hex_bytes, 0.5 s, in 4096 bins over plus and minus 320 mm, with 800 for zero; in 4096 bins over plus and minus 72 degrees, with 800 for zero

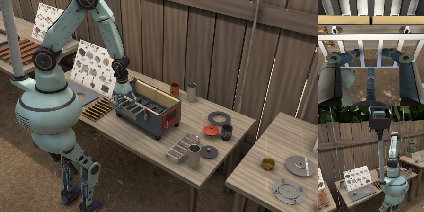R -186 1027 1453, 1 100 0, 31 0 -95, 53, tips 0 -36 146, 31 17 146, -27 15 146. Base. Camera 1902, 0 58 81, 100 0 0

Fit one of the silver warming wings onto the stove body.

81C7F083981F80780EBC7800800800800800800800800800800800800
